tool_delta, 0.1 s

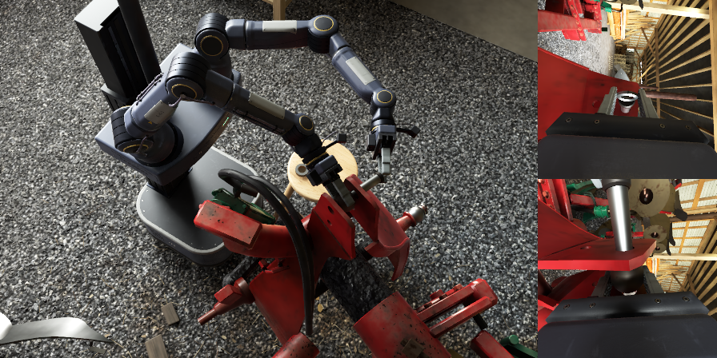R 168 1215 544, 53 34 -77, 20 -94 -28, 50. L 276 1215 623, -8 -1 -100, 0 -100 1, 37. Camera 2349, -2 89 45, 100 2 0

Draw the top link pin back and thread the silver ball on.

R500500500500500500490 L496500503500500500463
